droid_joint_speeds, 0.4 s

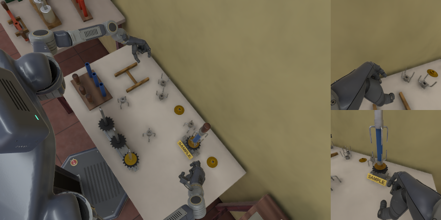R joints 56 44 -84 66 90 -50 -21, 518 -150 807, -23 50 -84, 91 41 0, 25, tips 17 19 107, 17 75 107, 6 43 74, -10 40 66, -22 39 60. L joints 87 64 -96 64 115 -43 -19, 498 462 873, 15 -55 -82, -97 -26 0, 32, tips 15 -14 125, 15 -80 125, 6 -44 75, -10 -40 66, -22 -39 59. Torso joints 621. Base. Camera 255 -244 1946, 22 33 -92, 94 -33 10

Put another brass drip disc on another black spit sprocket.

[-0.15, 0.00, 0.06, -0.13, -0.34, 0.51, 0.73, 0.74, 0.000, 0.000, 0.000, 0.000, 0.000, 0.000, 0.000, 0.000, 0.000, 0.000, 0.000, 0.000, 0.000, 0.000, 0.000, 0.00, 0.00, 0.00, 0.00, 0.00, 0.00, 0.00, 0.66, 0.000, 0.000, 0.000, 0.000, 0.000, 0.000, 0.000, 0.000, 0.000, 0.000, 0.000, 0.000, 0.000, 0.000, 0.000, -0.001, 0.000, 0.000, 0.000]
